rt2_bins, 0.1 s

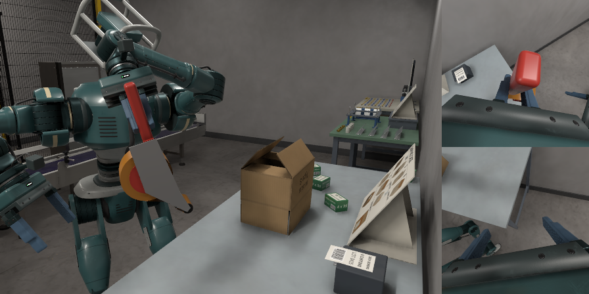R 459 -271 228, 33 47 -82, 82 -58 0, 110. L 533 -93 448, 68 2 -73, -24 -93 -26, 22. Base. Camera 1173 -318 577, -81 52 -26, 54 84 0

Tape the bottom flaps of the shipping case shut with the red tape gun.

0 128 128 128 128 128 128 0 123 121 145 106 126 144 255 128 128 128
